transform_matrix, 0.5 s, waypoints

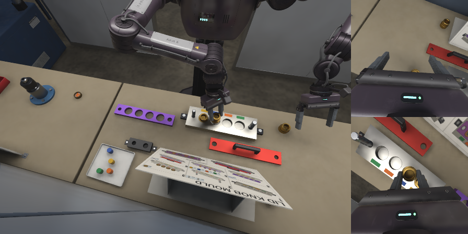R 440 68 84, 28 21 -94, 61 -79 0, 37. L 454 434 136, 65 16 -74, 24 -97 0, 110. Base. Camera 825 -18 767, -45 -12 -88, -17 98 -4
right matrix: 0.742 0.611 0.277 0.440 0.574 -0.792 0.209 0.068 0.347 0.004 -0.938 0.084; gripper: 0.037
left matrix: 0.722 0.240 0.650 0.454 0.179 -0.971 0.160 0.434 0.669 0.001 -0.743 0.136; gripper: 0.110
base: 0.000 0.000 0.000

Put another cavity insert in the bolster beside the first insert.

right matrix: 0.734 0.624 0.269 0.434 0.586 -0.782 0.214 0.071 0.344 0.000 -0.939 0.073; gripper: 0.028
left matrix: 0.722 0.240 0.650 0.453 0.178 -0.971 0.160 0.434 0.669 0.000 -0.743 0.136
